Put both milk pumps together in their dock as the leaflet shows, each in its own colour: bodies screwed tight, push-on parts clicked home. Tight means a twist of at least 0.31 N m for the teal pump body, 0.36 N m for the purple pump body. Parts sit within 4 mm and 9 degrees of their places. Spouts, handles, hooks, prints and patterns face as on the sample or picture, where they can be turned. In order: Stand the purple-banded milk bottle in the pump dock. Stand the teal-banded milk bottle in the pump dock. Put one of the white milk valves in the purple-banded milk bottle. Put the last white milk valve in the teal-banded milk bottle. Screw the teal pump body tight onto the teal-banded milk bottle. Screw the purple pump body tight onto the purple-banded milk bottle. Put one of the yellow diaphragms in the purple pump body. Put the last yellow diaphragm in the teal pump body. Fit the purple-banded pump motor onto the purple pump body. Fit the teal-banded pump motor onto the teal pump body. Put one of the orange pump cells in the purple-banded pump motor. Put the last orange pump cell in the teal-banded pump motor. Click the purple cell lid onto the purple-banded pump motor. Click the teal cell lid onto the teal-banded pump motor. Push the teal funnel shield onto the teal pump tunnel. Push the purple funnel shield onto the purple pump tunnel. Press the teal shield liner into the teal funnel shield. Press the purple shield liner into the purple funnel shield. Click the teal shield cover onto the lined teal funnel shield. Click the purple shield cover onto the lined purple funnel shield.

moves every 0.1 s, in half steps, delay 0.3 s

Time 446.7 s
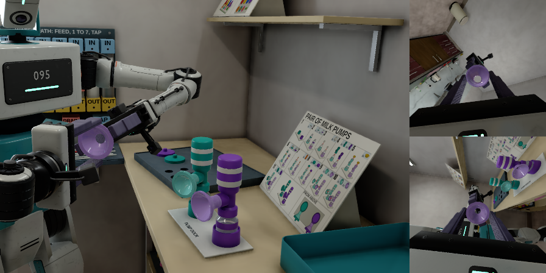C514 R450554450518500598499600500069e365544395 L450554450482500402585450484077e486544587

R507508505500504500500 L503498510
R520522512500510500500 L506498531
R537540524500516500500 L514500553502502496494
R554558536500524500500 L523502571505508491500
R565572543500530500500 L529506569509514485500
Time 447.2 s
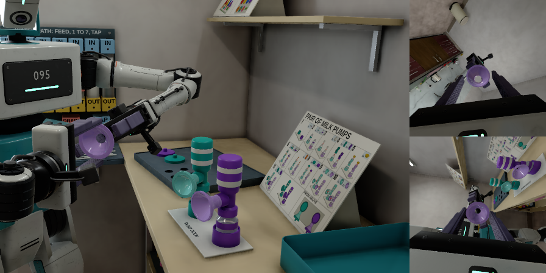C514 R451555451519500598500600501069e365545395 L450554451482500402585450484084e486544588

R569576545500532500500e508528507 L532510554514520479500
R570578544498532501500e513534510 L536510536516522475500
R572578543497534500500e514544515 L535510526514522476500
R570578544499534498500 L533510523514522476500
